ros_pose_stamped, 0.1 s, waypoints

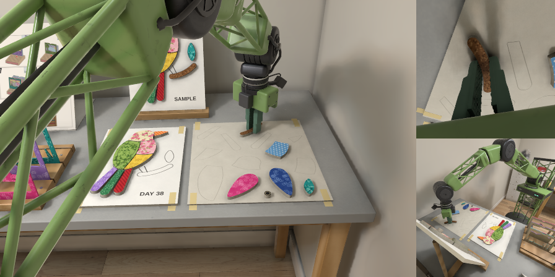R 1118 -45 -1, 0 0 -100, -44 -90 0, 13. Camera 358 -220 503, 77 31 -56, 35 -94 -4
pose: {position: {x: 1.1185, y: -0.0446, z: -0.0010}, orientation: {x: -0.974, y: 0.225, z: 0.002, w: 0.001}}
gripper: {position: 0.0127}

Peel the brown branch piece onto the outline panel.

pose: {position: {x: 1.1021, y: -0.0294, z: 0.0190}, orientation: {x: -0.974, y: 0.225, z: 0.001, w: 0.002}}
gripper: {position: 0.0079}
